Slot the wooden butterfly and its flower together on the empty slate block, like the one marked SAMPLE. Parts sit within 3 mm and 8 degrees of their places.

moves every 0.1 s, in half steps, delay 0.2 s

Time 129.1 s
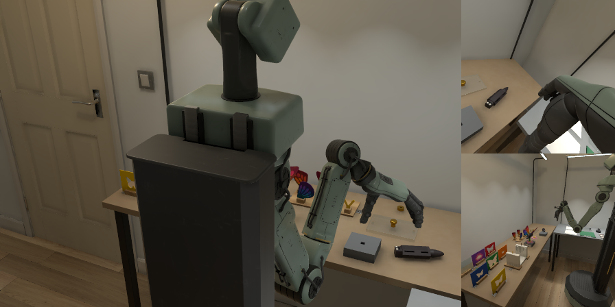C524 R603688553510599508599491490115t519487648i527625649m505626650r484626645e534702506

hold
Rm500498500
Ri497500500m500477498r500488501
Ri495500500m501448482r500451492
Ri493500499m502435455r502429465
Rm502452449r503439437
Rm502478463r503470444
Rm501495485r501494468
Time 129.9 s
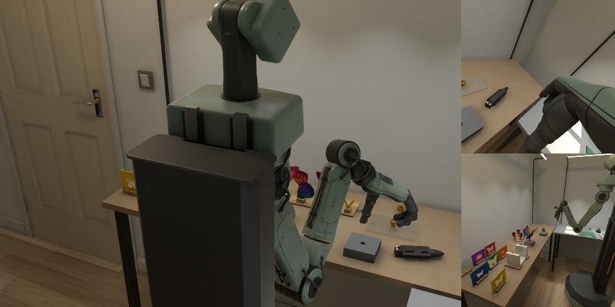C524 R603688553510599508599491489083t519487648i521622650m507558610r485554612e534702506

Rm501498492
Ri499500500m500500494
R497504508t500503501i500497500
R492512520t500507501i500494500
R484522540501496493500t500510501i500491500
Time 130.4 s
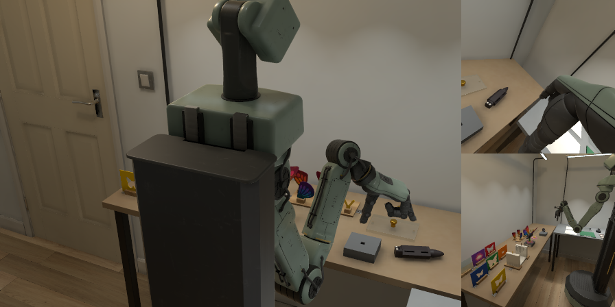C524 R603688553510599508599491489080t520487647i519620650m508552591r486548580e534702506

R476530559498490483500t500511501i500491500
R468536577495482473500t500510500i500490500
R460544593494474462500t500511500i500489498
R458548602488464459500t500510500i500489492
R458548602482458460500t500509497i501489486
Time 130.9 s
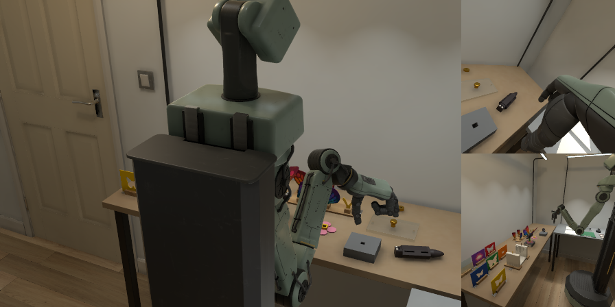C524 R597696571528596507596472503055t520504649i520604650m508553590r486548580e522706503

R461550603475456465500t500509491i502491483
R460554606469456475500t501510485i502491488
R460556606466456486500t502510483i501497494
R462558605462454497500t502509488i501496499
R463560602462454508500t501505494
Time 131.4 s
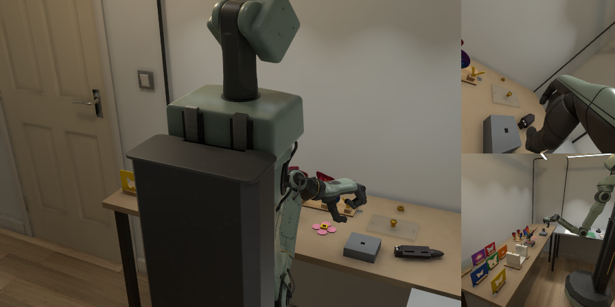C524 R586710600551586500575455548031t521520635i522588631m508553590r486548580e515706504

R465558599464454516500t500503498i500497500
R467560593469456523500
R470562585474458529500t500501500
R477558568482464527500t500501500
R486550548489474519500t500502499i500497499m500500499r500500499
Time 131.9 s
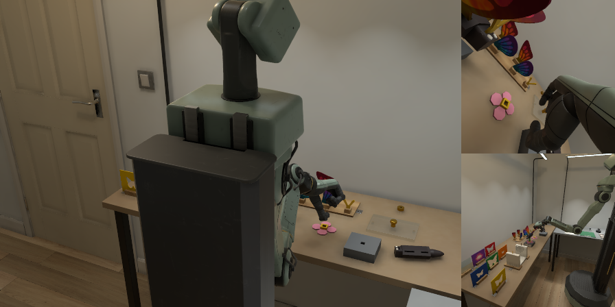C524 R576728625540591489551488585024t522526629i522585631m508553590r486548580e520697522

R493542526497484511500t500502500i500500499m500499500
R500532509501494506500t500501500m500499500
R504520500i500501500m500500501
R504508500r500500501
hold
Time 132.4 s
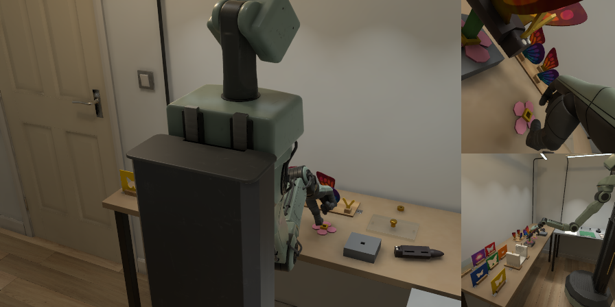C524 R573738632533594489540497591022t522528629i523585630m508552590r486548579e522694527

hold
hold
R502512499
R504524498
R504530498
R504530500
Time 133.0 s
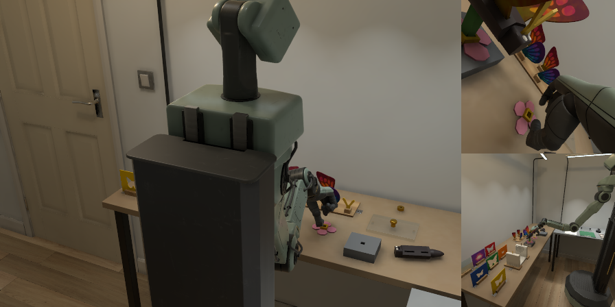C524 R574740632533594489540496591022t522528629i523585630m508552590r486548580e523694527

R504526500
R502520499
R500510500
hold
hold
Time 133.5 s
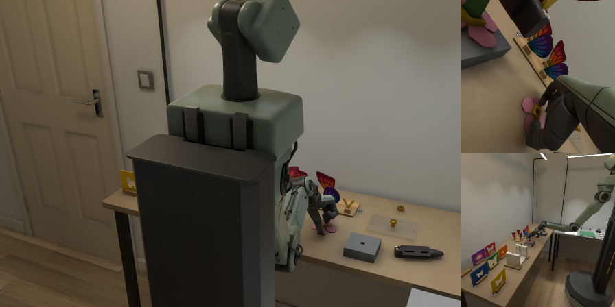C524 R575747632533594489540496591022t522528629i523585630m508552590r486548580e523695526

Rt500503500i500497500
Rt500505500i500496500
Ri500496500
Ri500496500
Ri500496500
Rt500501500i500496500
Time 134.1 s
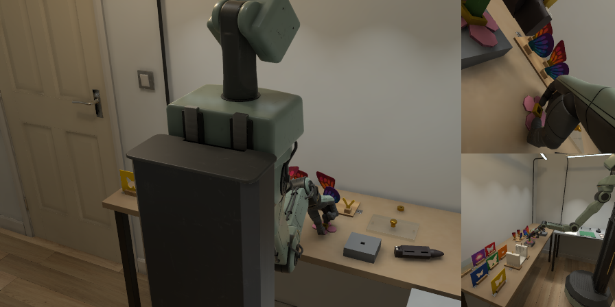C524 R575747632533594489540496591016t522532629i523581630m508552590r486548580e523695526

Rt501502500i500501500
Rt501503500
Rt501504500
hold
Rt500503500
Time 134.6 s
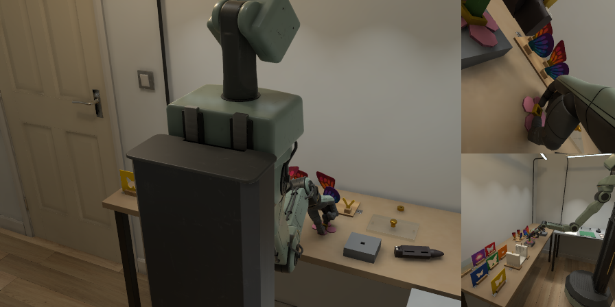C524 R575747632533594489540496591012t522536628i523580630m508552590r486548580e523695526

hold
hold
Rt500501500
hold
hold
Rt500501500
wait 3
Rt500501500
hold
Rt500498500i500499500m500500499r500500499
Rt500500499i500496499m500500497r500500497
Rm500499496r500500496
Rm500500496
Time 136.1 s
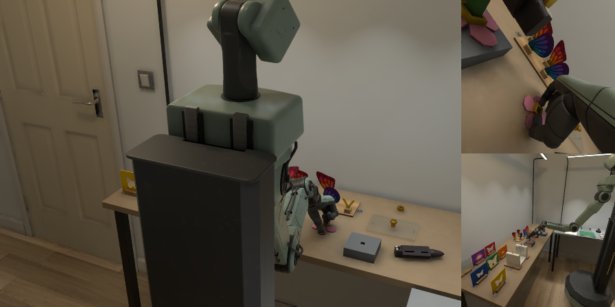C524 R575747632533594489540496591008t522539628i523581630m508552590r486548580e523695526

Rt500502499m500500496r500500496
Ri500498499m500500496
R500494500t500503499m500500496r500500497
R498482501i500497499m500500496r500501497
R496470500m500500496r500501497
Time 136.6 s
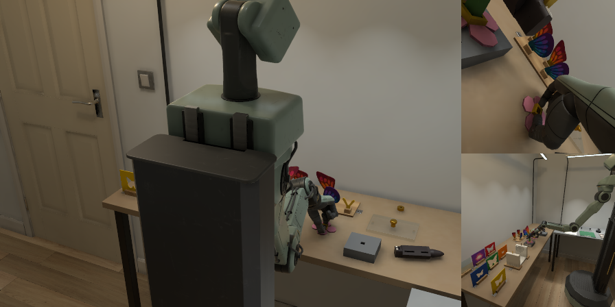C524 R575747632533594489540496591007t522539628i523578630m508552583r486548574e523695526

R496464500t501503499m500500496r500501497
R502462490500500496500r500501497
R511454478499498489500i501497499m500501498r500501497
R528452459498498483500t501504499i501496499m500501498r500501498
R544452437499500476500t501505498i501495498m500502498r500502498
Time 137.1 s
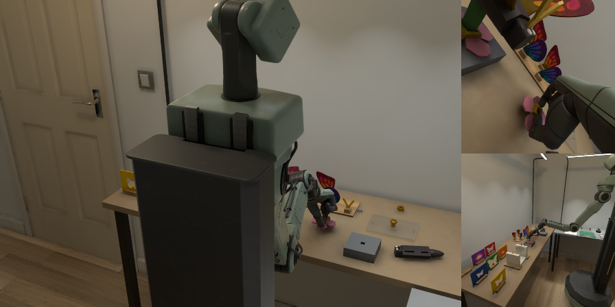C524 R574740631534594490540495591007t522539628i523578630m508552578r486550570e522695526

R559456422498500479500t500506498
R570462412498504492500t501507497i501494498
R571480410499506507500
R568500413499508521500t501507497i501493498
R557520428500508522500
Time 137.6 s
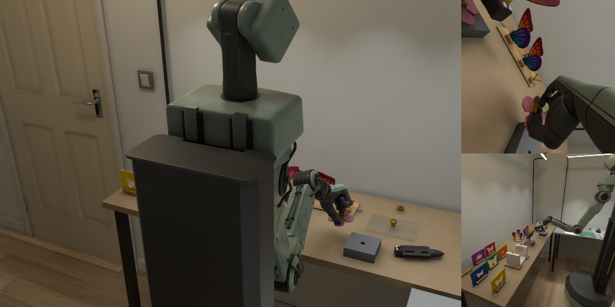C524 R588727614547587489539490591007t523539628i524578630m508554575r486552567e523701514

R540532450500504518500
R520538469498502510500
R507532487499502503500
R502522499
hold
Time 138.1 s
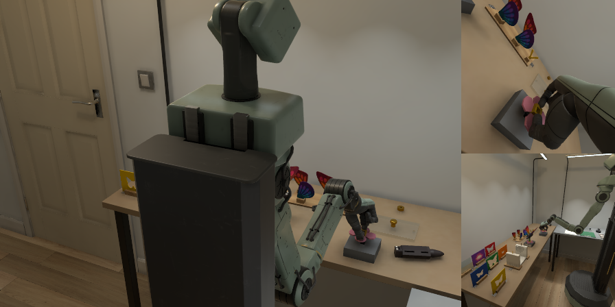C524 R600734597532594488544497590007t523539628i524577630m508554575r486552567e528704505

hold
hold
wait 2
R500504500502502499500
R501506497503502501500
R501508497503502501500
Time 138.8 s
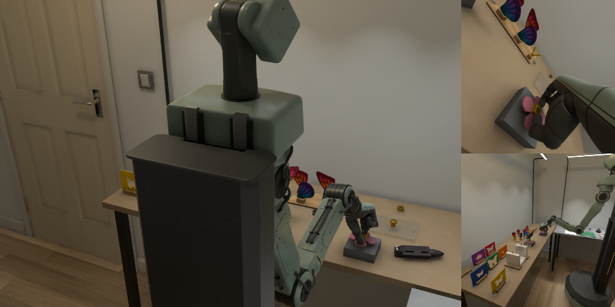C524 R600735597532594488545497589007t523539628i524577630m508554575r486552567e527704505

R501508497t500507497i501494497
R501510497500502500500t500504499i501496499
R502508499t499494503i499502503m500498514r500496513
R500506500t499496504i499500504
Rt499500503i499499503
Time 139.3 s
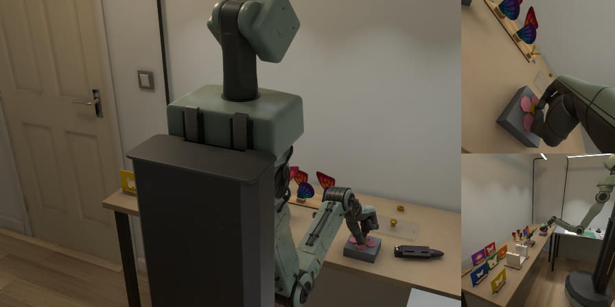C524 R601737596532594489546495588000t523547625i525570627m508554575r486552567e527704504

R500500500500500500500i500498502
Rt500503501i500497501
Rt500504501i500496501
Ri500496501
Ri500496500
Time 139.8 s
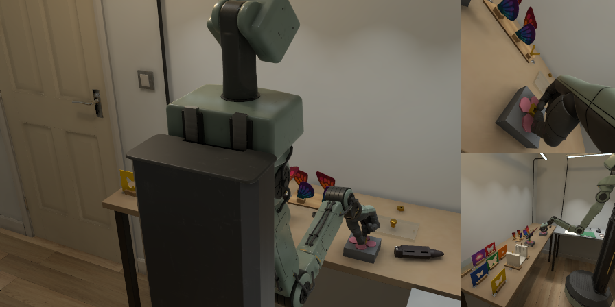C524 R601737597532594489547494588000t522547628i525567630m508552589r486548580e527704504

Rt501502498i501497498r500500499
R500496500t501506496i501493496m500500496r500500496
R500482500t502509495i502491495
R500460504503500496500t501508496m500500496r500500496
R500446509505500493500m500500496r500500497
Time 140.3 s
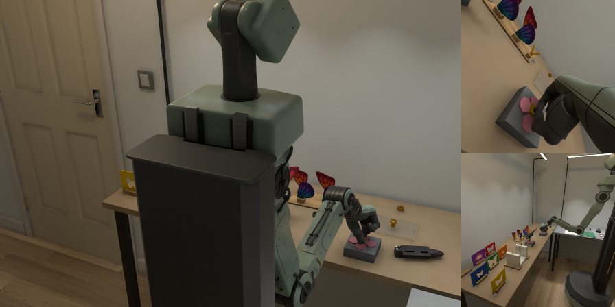C524 R601737596532594489547495588000t522549628i525564630m508552588r486548579e527704504

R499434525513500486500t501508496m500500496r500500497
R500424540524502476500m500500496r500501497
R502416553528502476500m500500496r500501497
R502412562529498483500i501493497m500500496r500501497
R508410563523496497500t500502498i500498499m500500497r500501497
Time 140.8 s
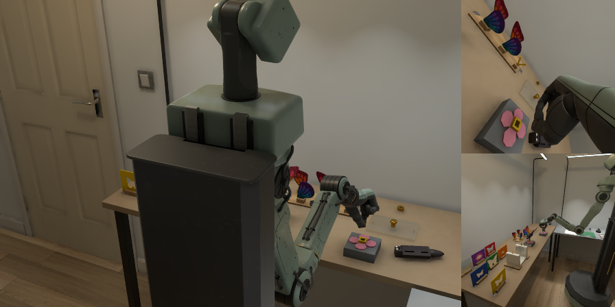C524 R601721602542591499546480587000t522550628i526563630m508552581r486549573e526704505

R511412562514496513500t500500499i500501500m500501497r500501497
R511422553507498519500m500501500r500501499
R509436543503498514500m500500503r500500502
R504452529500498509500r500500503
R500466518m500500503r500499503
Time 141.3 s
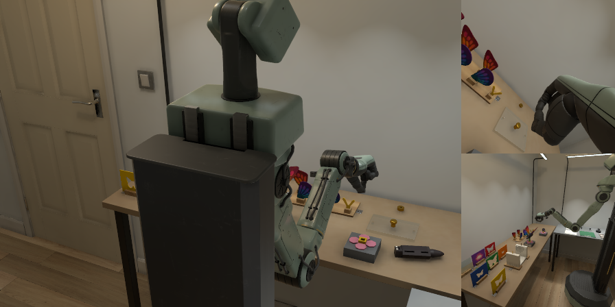C524 R603696621540590515545466582000t522549628i526565630m508553577r486550569e534695521

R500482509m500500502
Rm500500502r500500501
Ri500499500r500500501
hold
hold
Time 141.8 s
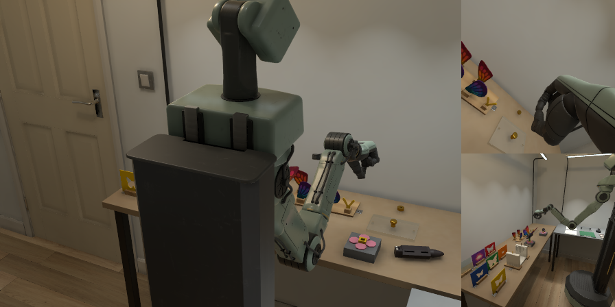C524 R604689624537592515546468583000t522549628i526565630m508553582r486550573e536692525

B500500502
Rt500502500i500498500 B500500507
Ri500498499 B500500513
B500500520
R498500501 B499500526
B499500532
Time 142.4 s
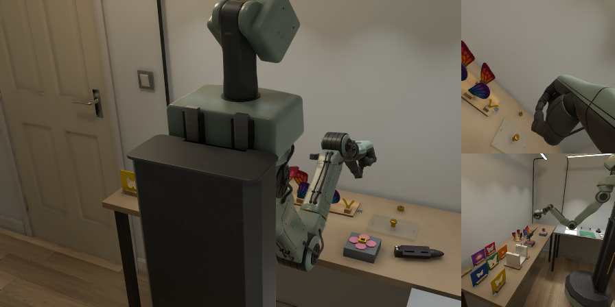C524 R600689626537592516544467584000t522549628i525564631m508553582r486550573e535692525

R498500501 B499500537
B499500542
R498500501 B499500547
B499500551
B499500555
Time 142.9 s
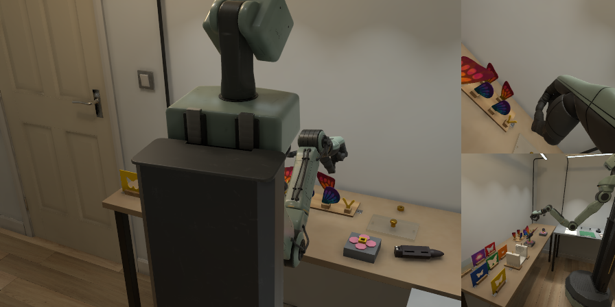C524 R577690638534592521533468589000t522549628i525564630m508553582r486550573e525692529

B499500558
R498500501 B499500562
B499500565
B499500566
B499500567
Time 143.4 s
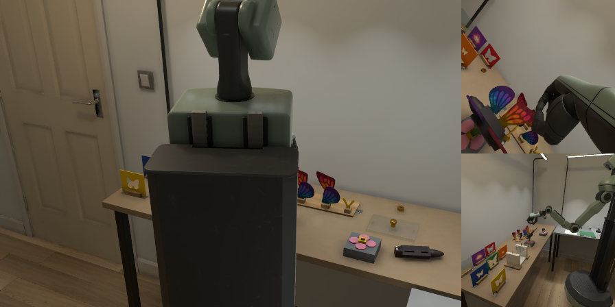C524 R531690651528592528511468594000t522549628i525564630m508553582r486550573e504692534

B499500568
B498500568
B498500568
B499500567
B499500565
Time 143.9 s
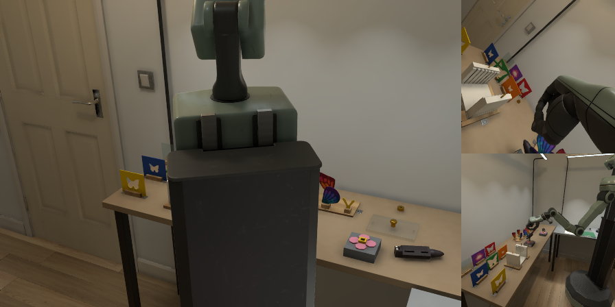C524 R484690653521592534489468594000t522549628i525564630m508553582r486550573e488692533

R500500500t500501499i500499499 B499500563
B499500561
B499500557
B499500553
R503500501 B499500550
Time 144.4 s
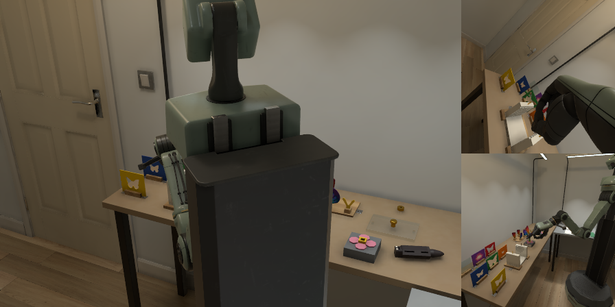C524 R435690643512592538466468588000t522549628i525565630m508553582r486550573e468692527

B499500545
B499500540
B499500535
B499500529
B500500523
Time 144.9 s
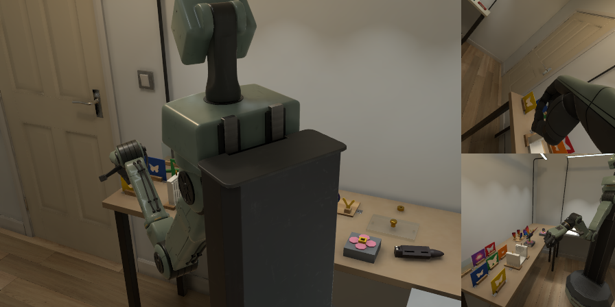C524 R401690628505592540450468580000t522549628i525565630m508553582r486550573e456692520

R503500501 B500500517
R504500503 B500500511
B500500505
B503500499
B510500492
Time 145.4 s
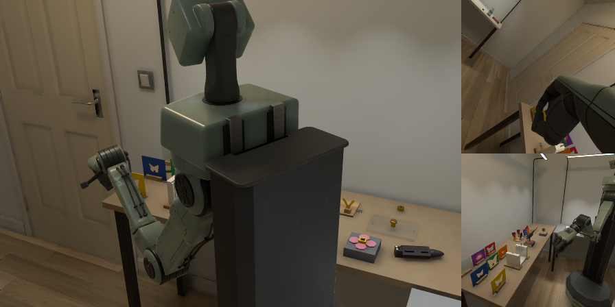C524 R388690619502592540444468576000t522549628i525565630m508553582r486550573e450692517

B519500485
B527499478
R498504505i500498500 B534499471
R502502504t501502500 B541499468
B548498464
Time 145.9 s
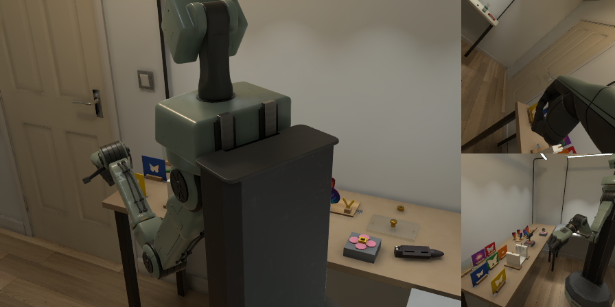C524 R391689632504591540448467579000t522549628i525565630m508553582r486550573e448692529

R499502503 B553498459
B556498457
B559497455
Rt500502499 B561497452
R503500501 B561497454
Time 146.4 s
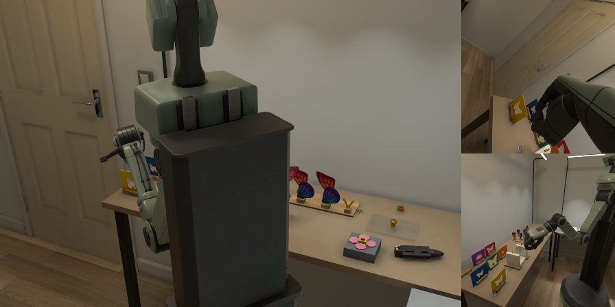C524 R402690665509592539458467585000t522549629i525565631m508553582r486550573e445692553

B560497454
B558497455
B556498458
B551498462
B545498465
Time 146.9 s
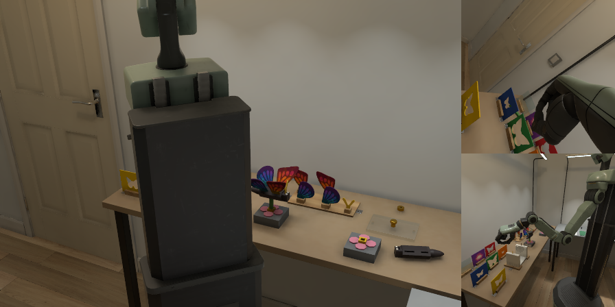C524 R427690711516592537476468592000t522549629i525565631m508553582r486550573e447692596

B540498469
R500496496t501501499 B533499476
B525499482
R496498497 B516499488
B508499494
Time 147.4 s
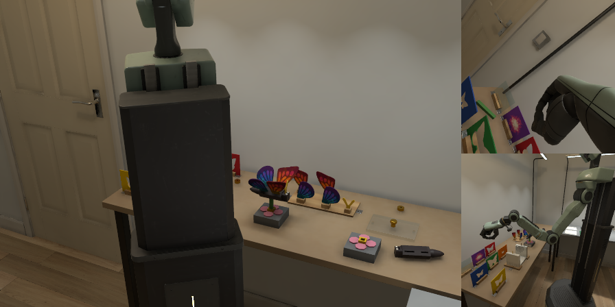C524 R445690735520592534487468594000t522549629i525565631m508553582r486550573e451692615

hold
hold
Rt500502499
hold
hold
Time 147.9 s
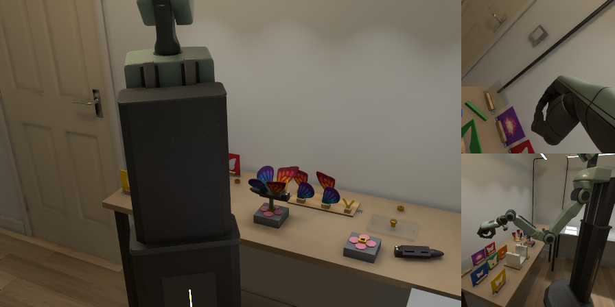C524 R448689739521592534489467594000t522549629i525564631m508553582r486550573e451692619

hold
hold
hold
hold
R489506505t500501499i500499499 B500500500
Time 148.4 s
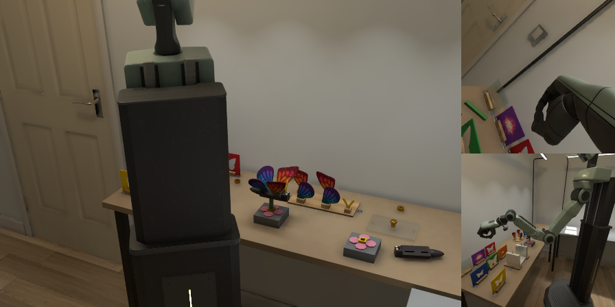C524 R448689739521592534489467594000t522549628i525564631m508553582r486550573e451692619

R479512511t500497500i500503500m500500502r500500502
R464520518497502499500t500490502i499510500m500499504r500499505
R451526527495504498500t500487501i498513500m500500506r500499506
R439530538485504506500t500489500m500500506r500499505
R430534543476504515500i499506500m500500503
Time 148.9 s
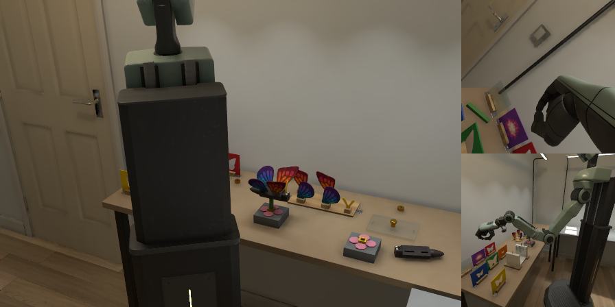C524 R443693742522592532490469595000t522543629i524570631m508552585r486549576e448690622

R432534542472502519500m500500502
R439534538472500521500
R447530532479498520500
R452528525485498514500
R462522517491498509500i500499500
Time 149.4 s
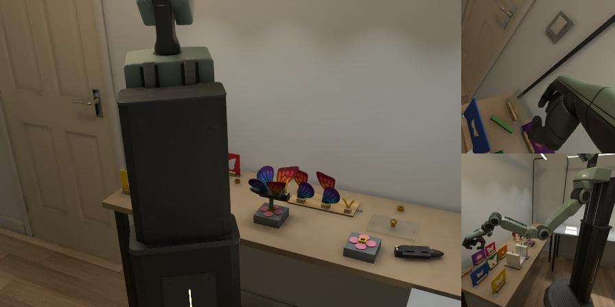C524 R426702751511599512495489599011t522535629i523579631m508552590r486548580e442676635

R473514514
R488508506
hold
R500500500501500502500
hold
